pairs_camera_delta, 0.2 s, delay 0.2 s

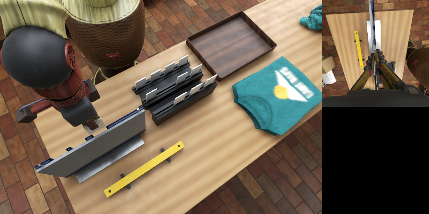R -178 41 530, -6 38 92, -54 -79 29, 3. Camera 1627, 6 -39 -92

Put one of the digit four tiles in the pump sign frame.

position x=+1 y=+10 z=+19 rotation rx=-0.1 ry=+0.0 rz=+0.0 grip=-3
